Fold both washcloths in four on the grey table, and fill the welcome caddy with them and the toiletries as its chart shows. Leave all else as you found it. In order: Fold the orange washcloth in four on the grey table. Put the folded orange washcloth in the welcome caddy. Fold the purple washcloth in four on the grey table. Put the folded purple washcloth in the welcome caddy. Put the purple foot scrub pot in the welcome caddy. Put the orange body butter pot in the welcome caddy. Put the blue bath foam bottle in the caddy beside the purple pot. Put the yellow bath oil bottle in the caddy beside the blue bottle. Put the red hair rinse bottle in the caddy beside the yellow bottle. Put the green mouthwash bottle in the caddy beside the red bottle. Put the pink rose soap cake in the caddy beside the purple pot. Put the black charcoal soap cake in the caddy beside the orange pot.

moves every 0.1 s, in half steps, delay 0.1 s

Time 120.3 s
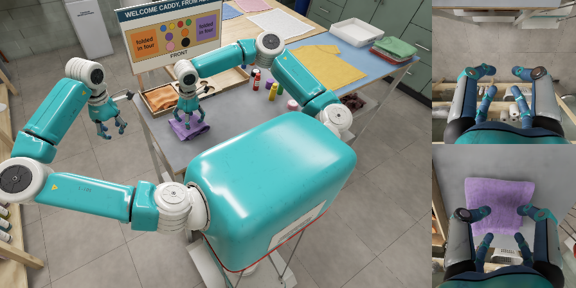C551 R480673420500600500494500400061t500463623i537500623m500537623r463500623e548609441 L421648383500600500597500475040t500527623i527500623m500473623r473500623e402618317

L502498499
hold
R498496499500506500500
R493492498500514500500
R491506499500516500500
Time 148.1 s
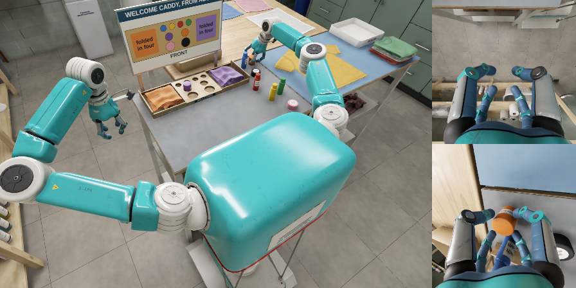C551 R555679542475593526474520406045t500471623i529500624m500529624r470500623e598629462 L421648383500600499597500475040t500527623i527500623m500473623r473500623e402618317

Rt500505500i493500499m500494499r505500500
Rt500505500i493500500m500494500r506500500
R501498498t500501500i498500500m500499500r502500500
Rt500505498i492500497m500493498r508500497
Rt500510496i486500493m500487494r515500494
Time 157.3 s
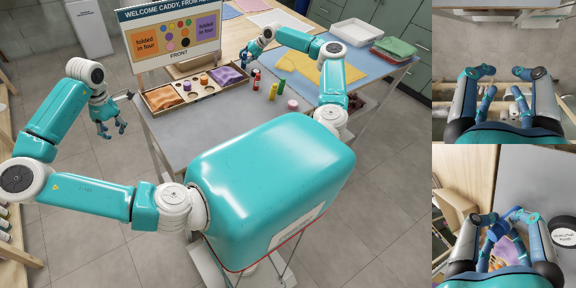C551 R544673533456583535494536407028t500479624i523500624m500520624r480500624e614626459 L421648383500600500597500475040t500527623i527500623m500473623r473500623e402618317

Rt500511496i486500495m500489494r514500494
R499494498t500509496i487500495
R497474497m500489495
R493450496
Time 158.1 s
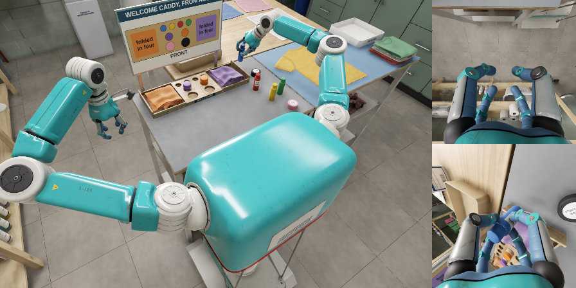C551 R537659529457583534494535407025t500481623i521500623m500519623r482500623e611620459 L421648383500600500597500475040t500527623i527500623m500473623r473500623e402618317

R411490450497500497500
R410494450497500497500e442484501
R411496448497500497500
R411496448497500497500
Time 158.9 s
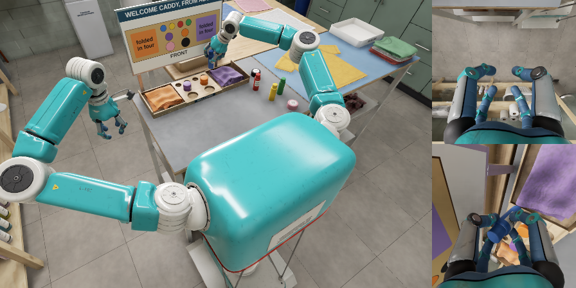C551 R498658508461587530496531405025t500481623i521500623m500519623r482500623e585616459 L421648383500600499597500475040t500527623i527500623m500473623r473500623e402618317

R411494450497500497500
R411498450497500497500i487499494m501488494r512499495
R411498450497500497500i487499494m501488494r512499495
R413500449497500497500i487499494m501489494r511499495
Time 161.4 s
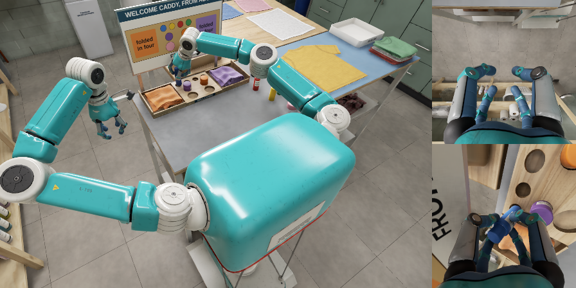C551 R462667488465590527497528404024t500481623i521500623m500519623r483500623e546622444 L421648383500600499597500475040t500527623i527500623m500473623r473500623e402618318

R500506500507500504500t500512495i482499491m502484492r515499493
R502506499i482499491m502484492r515499493
R502506499i482499491m502484492r515499493
R502506499i482499491m502484492r515499493
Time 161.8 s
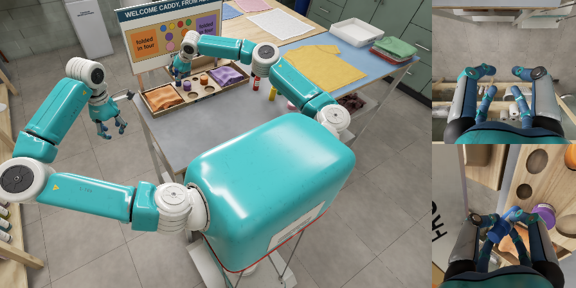C551 R462669489464588530497531405024t500481623i521500623m500519623r483500623e548622445 L421648383500600499597500475040t500527623i527500623m500473623r473500623e402618318

R502508499i482499491m502484492r515499493
R501508498i482499491m503484492r515499493
R501506498i482499491m503484492r515499493
Ri482499491m503484492r515499493
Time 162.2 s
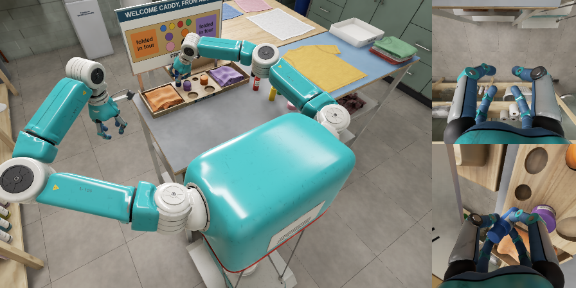C551 R462671489464588530497531405024t500481623i521500623m500519623r483500623e549623446 L421648383500600499597500475040t500527623i527500623m500473623r473500623e402618318

Ri482499491m503484492r515498493
Ri482499491m503484492r515498493
Ri482499491m503484492r515498493
Rt500506497i490499496m501492496r508499497
Rt500499500i499500500m500499500r501500500
Rt500498500i501500500m500501500r499500500
Rt500498500i503500500m500503500r498500500
R502482499t500497500i503500500m500504500r496500500
R504456499t500493500i508500500m500508500r490500500
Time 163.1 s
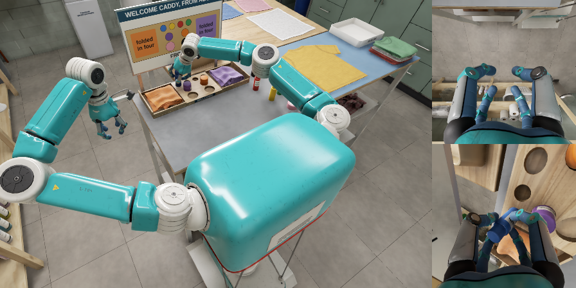C551 R462671489464588530497531405029t500479623i523500623m500521623r481500624e549623446 L421648383500600499597500475040t500527623i527500623m500473623r473500623e402618318

R522434495t500489500i510500500m500511500r487500500
R551426491500498500500i507500500
R579438486499498502500m500505500
R599466482497498503500e617454542
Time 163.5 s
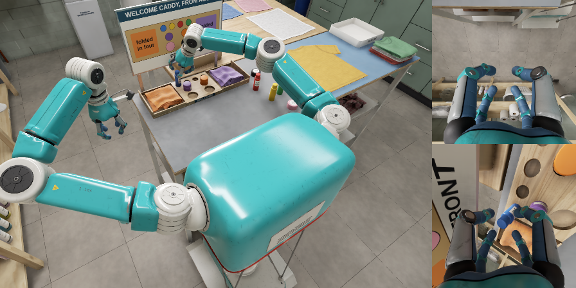C551 R467660488464588530497531405049t500469623i532500623m500531623r469500624e555616448 L421648383500600499597500475040t500527623i527500623m500473623r473500623e402618318

R611488481496496501500
R613496478496496501500
R613498478496496501500
R611498479496496501500
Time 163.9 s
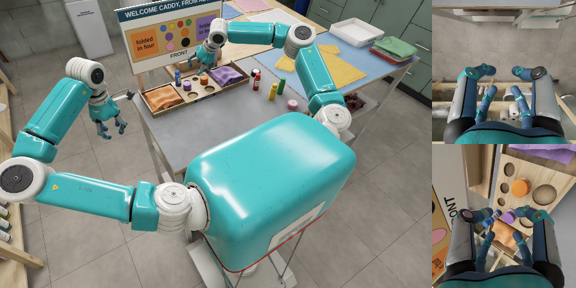C551 R489656484461588528498530405052t500467623i533500623m500532623r467500624e581609456 L421648383500600499597500475040t500527623i527500623m500473623r473500623e402618317

R611496479496496501500e614492497
R611496481496496501500e613492486
R611496481498496501500
R611498481498496501500
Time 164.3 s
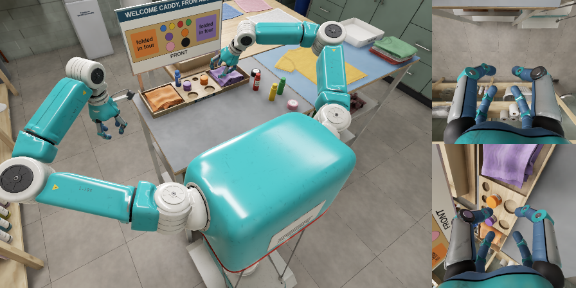C551 R513656480459588525500528404052t500467623i533500623m500532623r467500624e606607455 L421648383500600499597500475040t500527623i527500623m500473623r473500623e402618317

R611498481496496501500
R613498480496496501500
R613496480
R611496481496498501500
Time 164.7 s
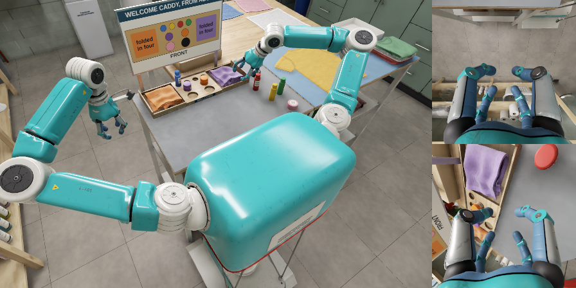C551 R534656476458588522502526403052t500467623i533500623m500532623r467500624e630609448 L421648383500600499597500475040t500527623i527500623m500473623r473500623e402618317

R609496481496496501500
R612498483496496501500
R597500483
R573508486498498501500
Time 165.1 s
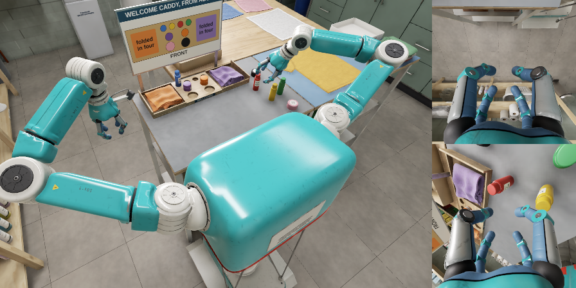C551 R561656472456588519505524403052t500467623i533500623m500532623r467500624e651612433 L421648383500600499597500475040t500527623i527500623m500473623r473500623e402618317

R546510492
R520506498
R504500499500500500500
hold
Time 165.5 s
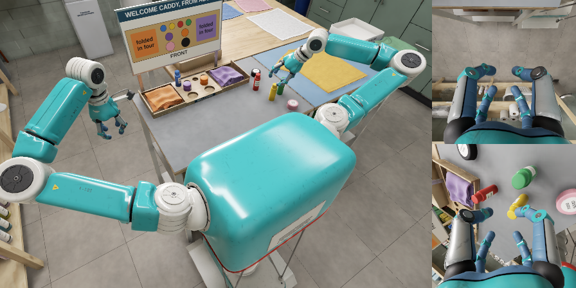C551 R572658470455588518505523403052t500467623i533500623m500532623r467500624e658614423 L421648383500600499597500475040t500527623i527500623m500473623r473500623e402618317

hold
hold
R499516498t500505500i495500500m500495500r506500500
R496536495i494500500
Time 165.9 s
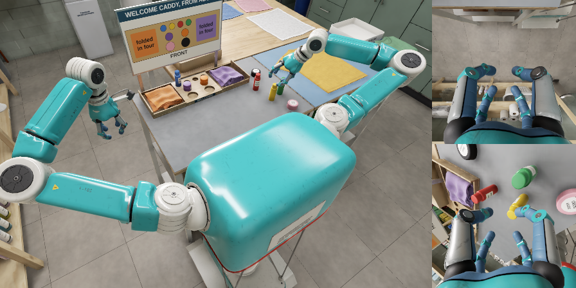C551 R572658470455587518505523403052t500467623i533500623m500532623r467500624e658614424 L421648383500600500597500475040t500527623i527500623m500473623r473500623e402618317

R498548494t500506500i494500500m500495500r507500500
R501552496t500506500i494500500m500495500r507500500
R501550498t500505500i494500500m500495500r507500500
R500542500t500506500i494500500m500495500r507500500
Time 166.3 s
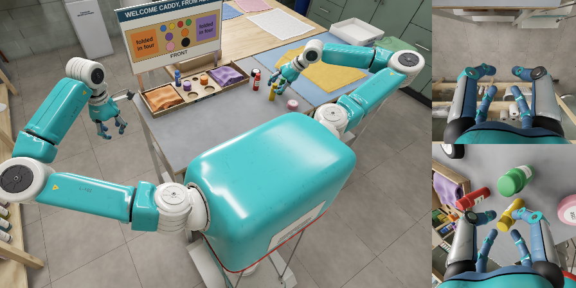C551 R571669469455588518505523403038t500475623i525500624m500526623r475500624e658614424 L421648383500600500597500475040t500527623i527500623m500473623r473500623e402618317

R500522500t500505500i494500500m500495500r507500500
Rt500506500i496500500m500495500r507500499
Rt500501500i500500499m500494500r502500499
Ri500500499m500494499
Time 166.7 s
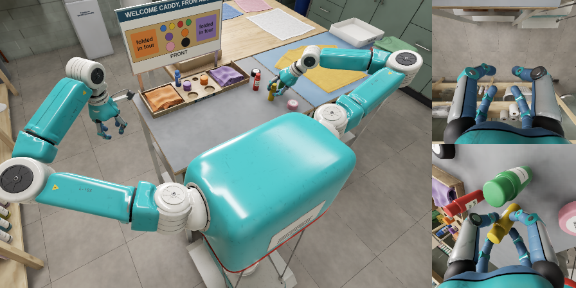C551 R571673469455588518505523403027t500480624i521500624m500520623r480500625e658615425 L421648383500600500597500475040t500527623i527500623m500473623r473500623e402618317

Rm500497499
Rt500507497i491500497m500495497r510500496
Rt500512495i485500494m500489494r516500493
R500494500t500515494i481500492m500484492r520500491
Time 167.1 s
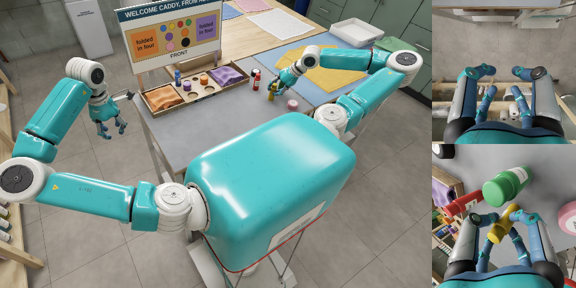C551 R571673469455588518505523403025t500480624i521500623m500518623r480500624e658615425 L421648383500600500597500475040t500527623i527500623m500473623r473500623e402618317

R499474498t500513494
R494450500
R476428505500502500500
R455422510499504498500
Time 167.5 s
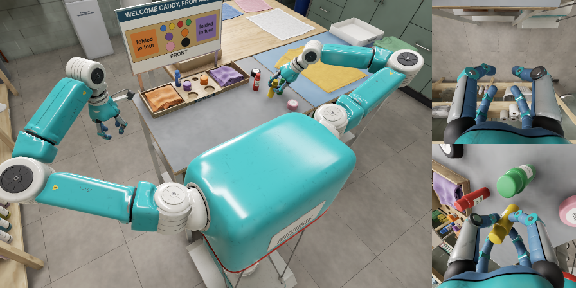C551 R570667469455588518505523403023t500481623i520500623m500518623r482500623e658614425 L421648383500600500597500475040t500527623i527500623m500473623r473500623e402618317

R430438517499508498500
R410464521498510499500e426480573
R400484522497510497500
R398492523499510496500
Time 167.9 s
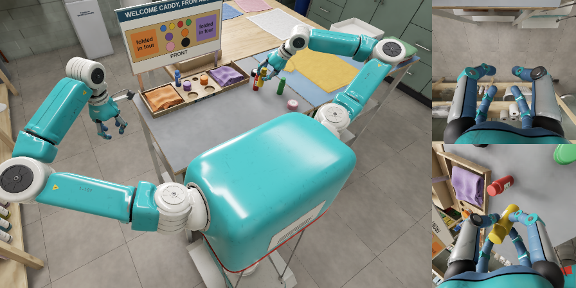C551 R554656474458588519500521402023t500481623i520500623m500518623r482500623e647612436 L421648383500600500597500475040t500527623i527500623m500473623r473500623e402618317

R398498523499510498500
R400498522499510498500
R400496522499510498500
R398496523499510498500e393490535
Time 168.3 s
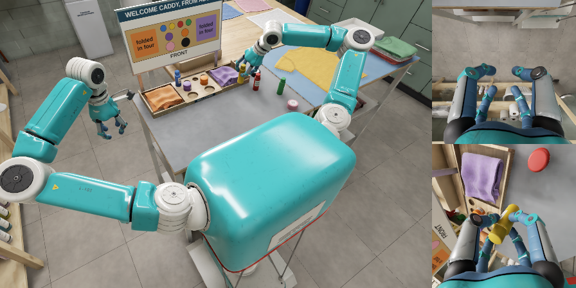C551 R535656478461590521494520402023t500481623i520500623m500518623r482500623e626609450 L421648383500600500597500475040t500527623i527500623m500473623r473500623e402618317

R398498523497510497500e391490525
R400498522497510497500
R400498522499510498500
R401496524499510498500
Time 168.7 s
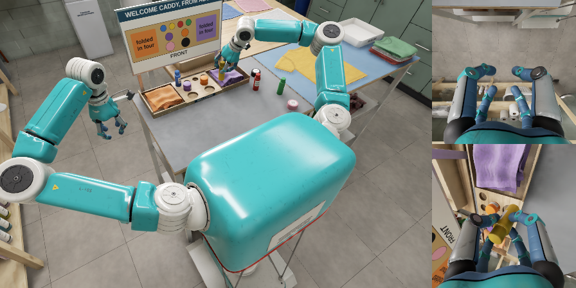C551 R510656484466591522486518403023t500481623i520500623m500518623r482500623e602608456 L421648383500600499597500475040t500527623i527500623m500473623r473500623e402618317

R398496523499510498500
R398496523499510498500
R401498524499510498500
R407502524499510498500
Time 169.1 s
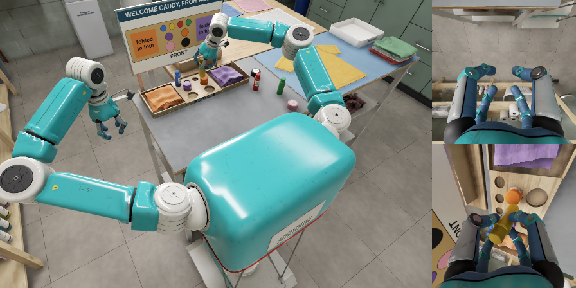C551 R488656490469592523480518404023t500481623i520500623m500518623r482500623e576610455 L421648383500600499597500475040t500527623i527500623m500473623r473500623e402618317

R422518520499510498500
R441536514499508498500
R467544508
R487542504
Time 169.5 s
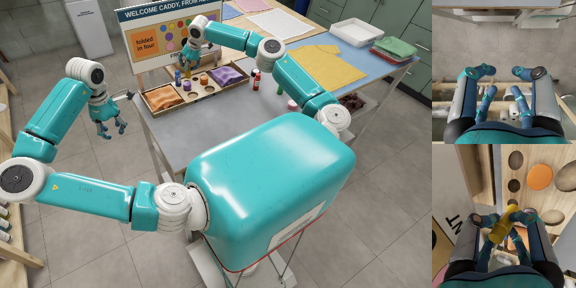C551 R473662494473593524475517405023t500481623i520500623m500518623r482500623e552618447 L421648383500600499597500475040t500527623i527500623m500473623r473500623e402618317

R499526502502502501500e497506503
Re501496502
hold
hold
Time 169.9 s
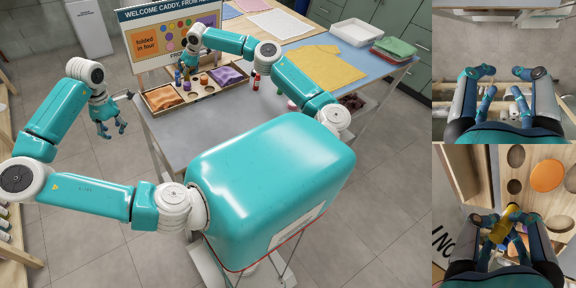C551 R472667494473593525474518405023t500481623i520500623m500518623r482500623e550620446 L421648383500600500597500475040t500527623i527500623m500473623r473500623e402618317

hold
R498500501504500499500
R496504501508500498500
R498506499
R499506498
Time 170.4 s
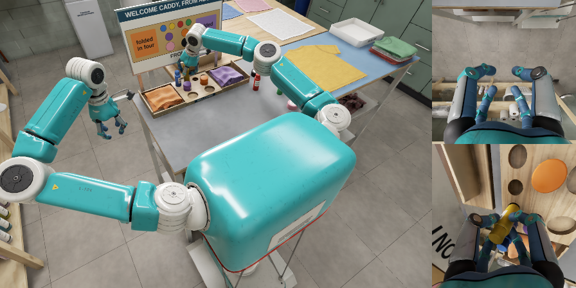C551 R471668495473592527474520406023t500481623i520500623m500518623r482500623e550621446 L421648383500600499597500475040t500527623i527500623m500473623r473500623e402618317

R502506499
R501508498i482499491m501484492r517499492
R501508498
R502506499
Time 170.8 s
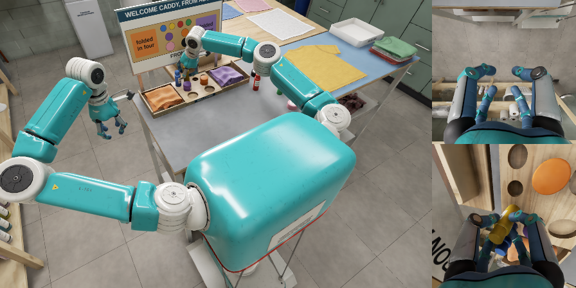C551 R471670495474592528474521406023t500481623i520500623m500518623r482500623e550622446 L421648383500600499597500475040t500527623i527500623m500473623r473500623e402618317

R502506499
R501506498
hold
R500504500
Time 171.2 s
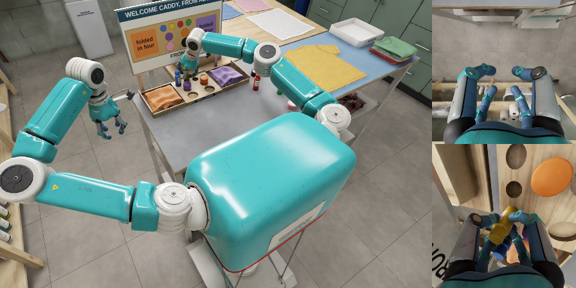C551 R471671495473592528474521406023t500481623i520500623m500518622r482500623e550622447 L421648383500600500597500475040t500527623i527500623m500473623r473500623e402618317

R500498500
hold
hold
hold
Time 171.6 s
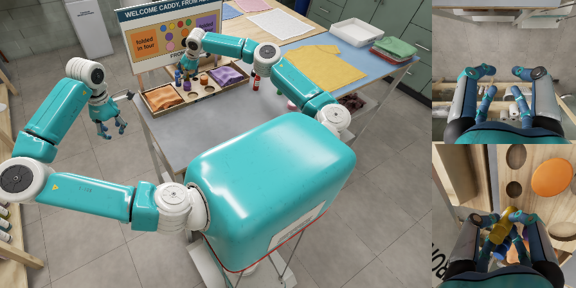C551 R471671495473592528474521406023t500482623i520500623m500518622r482500623e550622447 L421648383500600499597500475040t500527623i527500623m500473623r473500623e402618317

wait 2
Rt500506498i491499497m500492497r509499497
R499496498t500499500i499500500m500499500r501500500
Rt500499500i501500500m500501500r499500500
Rt500498500i502500500m500503500r498500500
Rt500497499i503500499m500504499r497500499
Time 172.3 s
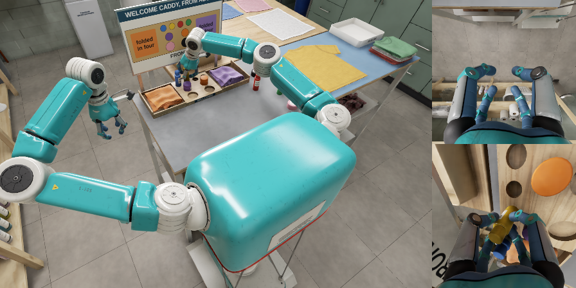C551 R471671495474592528474521406026t500480624i521500624m500519623r480500624e550622447 L421648383500600499597500475040t500527623i527500623m500473623r473500623e402618317

Rt500492499i508500499m500508500r491500499
Rt500489500i513500500m500512501r488500500
Ri509500500m500510501r490500500
hold
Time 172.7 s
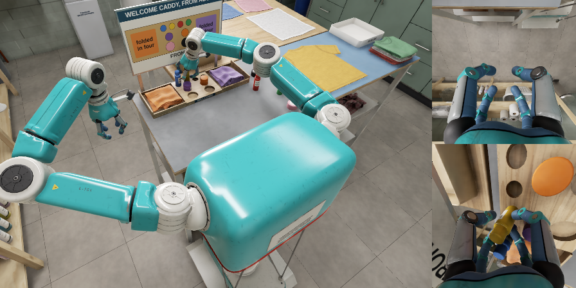C551 R471671495474592528474521406041t500472623i528500623m500526623r473500623e550622447 L421648383500600499597500475040t500527623i527500623m500473623r473500623e402618317

Ri501500500
hold
R502498499
R504484499
R506460498
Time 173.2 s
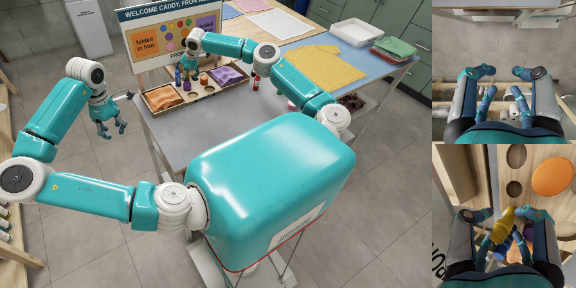C551 R471671495474592528474521406052t500467623i533500623m500532623r467500623e550622447 L421648383500600499597500475040t500527623i527500623m500473623r473500623e402618317

R520438496
R546428494
R575438494501500502500
R598464491e617456540
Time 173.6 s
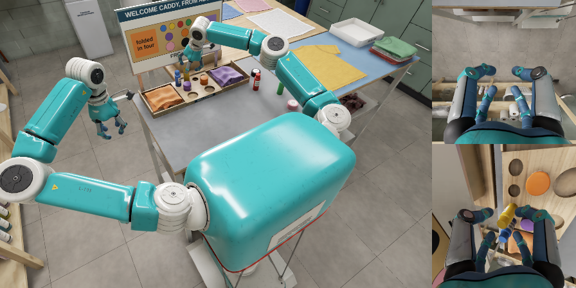C551 R478659494473592528474521406052t500467623i533500623m500532623r467500623e556616449 L421648383500600499597500475040t500527623i527500623m500473623r473500623e402618317

R606486491502500501500e624464531
R609496488e620474522
R609498488501500502500e619484514
R609496488e616488504
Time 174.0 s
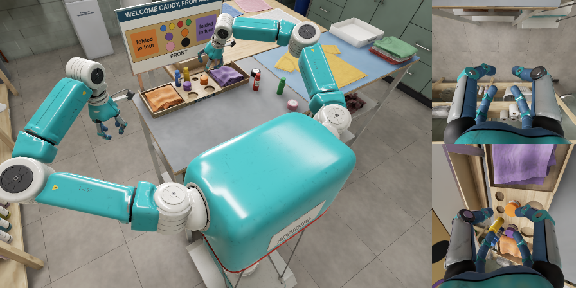C551 R501656492472591530473522406052t500467623i533500623m500532623r467500623e581608456 L421648383500600499597500475040t500527623i527500623m500473623r473500623e402618317

R609498488501498502500
R607496488
R608496490501500502500
R608498490
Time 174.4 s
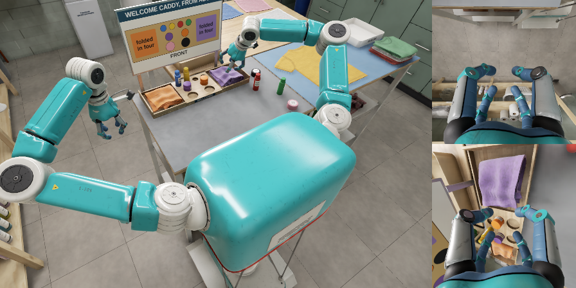C551 R524656490470591530473523406052t500467623i533500623m500532623r467500623e606606455 L421648383500600499597500475040t500527623i527500623m500473623r473500623e402618317

R608498490502500501500
R608496490502500501500e600504457
R595500490e583504458
R571508493500500500500
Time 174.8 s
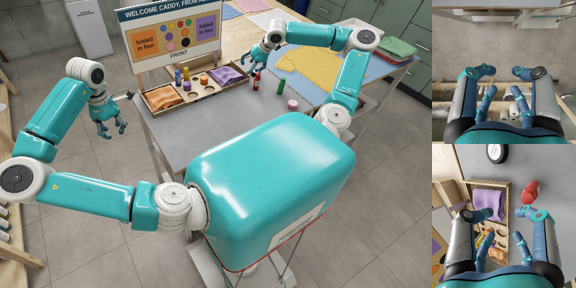C551 R547656488469590532472524407052t500467623i533500623m500532623r467500623e629608448 L421648383500600499597500475040t500527623i527500623m500473623r473500623e402618317

R543510495
R518506499500500500500
hold
hold
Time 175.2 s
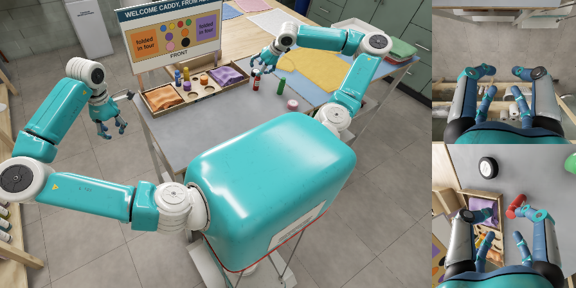C551 R555658487469589532473524407052t500467623i533500623m500532623r467500623e638609443 L421648383500600499597500475040t500527623i527500623m500473623r473500623e402618317

R506514500t500505500i496500500m500495500r505500500
R513532500t500506500i495500500m500494500
R512546498t500506500i495500500m500494500r505500500
R506550498t500506500i495500500m500494500r505500500
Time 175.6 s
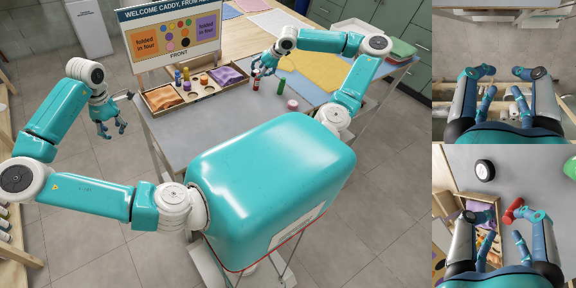C551 R556662488469590532472524407045t500471623i530500623m500529623r470500623e639610443 L421648383500600499597500475040t500527623i527500623m500473623r473500623e402618317

R502548499t500506500i495500500m500494500r505500500
R501540498t500506500i495500500m500494500r505500500
R501520498t500506500i495500500m500494500r506500500
Rt500506500i495500500m500494500r501500500
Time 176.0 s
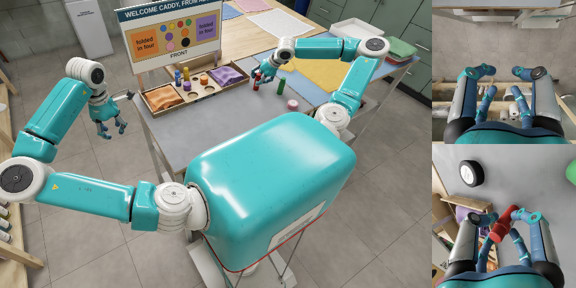C551 R557673487469590532473524407029t500479623i524500623m500522624r476500623e639613444 L421648383500600499597500475040t500527623i527500623m500473623r473500623e402618317

R500498500t500504500i495500500m500496500
Rt500500499i495500500m500499499
Ri495500500
Ri495500500
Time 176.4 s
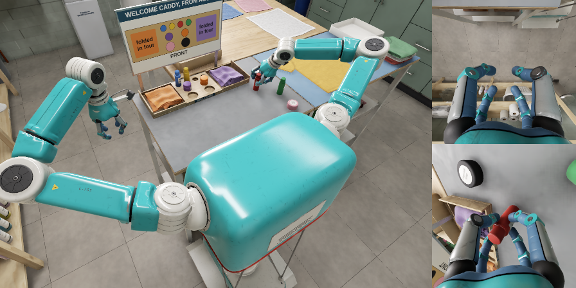C551 R556673487469590532473524407026t500481624i519500623m500521624r476500624e639613444 L421648383500600500597500475040t500527623i527500623m500473623r473500623e402618317

Rt500506498i496500498m500493497r506500498
R499494498t500510497i491500495m500486495r513500495
R498470499t500513495i485500492m500481492r519500492
R492442500t500511496i488500494m500484493r515500494
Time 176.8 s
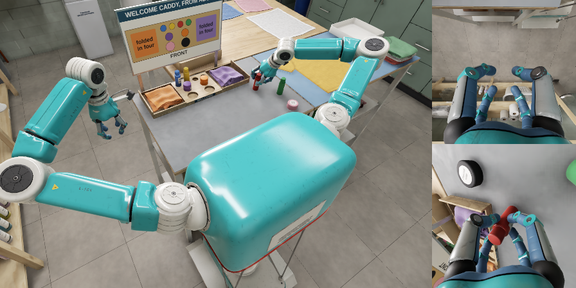C551 R556673487469590532473524407023t500482623i517500623m500519623r478500623e639613444 L421648383500600499597500475040t500527623i527500623m500473623r473500623e402618317

R472424504t500509496i491500495m500486494r511500495
R445422506498500499500e448470522
R416442513497500497500i490500495r512500495
R398468514497500497500t500510495i489500495m500484493r514500494
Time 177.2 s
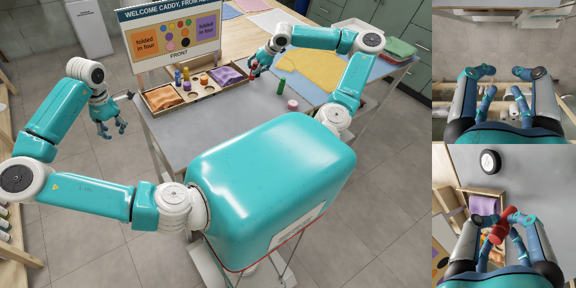C551 R548658489470590531473523407023t500483623i516500622m500519623r478500623e634609446 L421648383500600500597500475040t500527623i527500623m500473623r473500623e402618317

R390490517497500497500t500512494i487500493m500482491r516500493
R390496517497500497500t500510495i489500495m499484493r514500494
R390498517497500497500t500508496i491500496m499486494r511500495e384500525
R390496517497500497500m499486494e381498513
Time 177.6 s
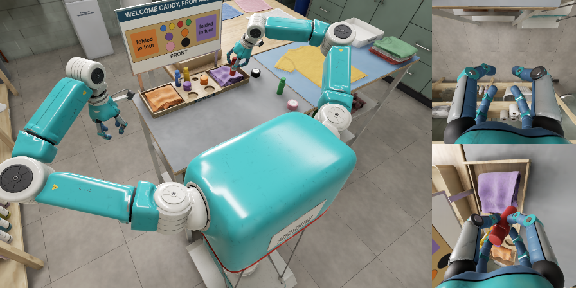C551 R524656493472592528473521406023t500483623i516500622m500519623r478500623e611607455 L421648383500600500597500475040t500527623i527500623m500473623r473500623e402618317

R388496517t500509496m499486494
R390496517499500498500m499486494
R390498517497500497500
R393502518497502497500t500511495i489500494m499484492r514500494
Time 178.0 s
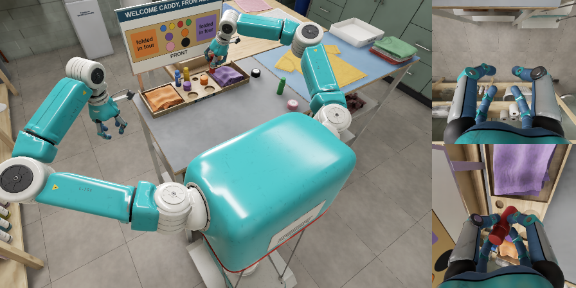C551 R500656497475593526474520405023t500483623i516500622m500519623r478500623e584608456 L421648383500600500597500475040t500527623i527500623m500473623r473500623e402618317

R408518513t500512494i487500493m499482491r515500493
R430534511500500500500m499482491r516500493
R461544508500500500500m499482491
R484546503t500508496i492500496m499487494r511500496
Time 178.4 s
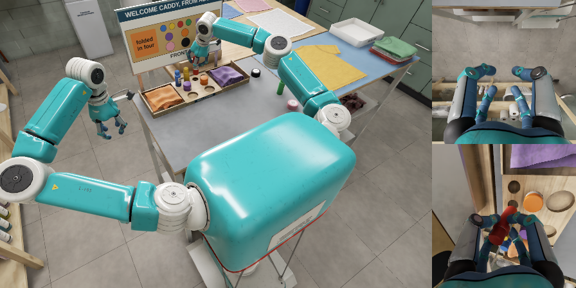C551 R482662500476594524474518405023t500483623i516500622m500519623r478500622e559616450 L421648383500600500597500475040t500527623i527500623m500473623r473500623e402618317

R496526501m499487494
Rm499486494
Rt500509496m499487494
R501496498m499487494
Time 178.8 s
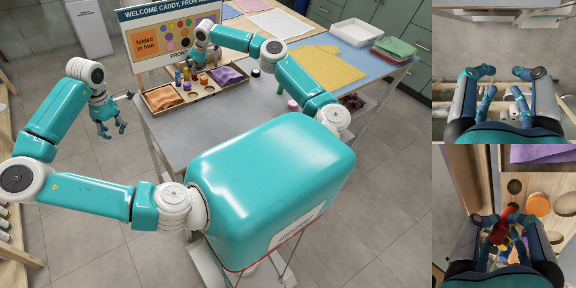C551 R481667500476594525474518405023t500482623i516500622m500519623r478500623e556620450 L421648383500600500597500475040t500527623i527500623m500473623r473500623e402618317

Rm499487494
Rm499487494
R506498498501500498500m498486494
R508500500503500497500m498486494
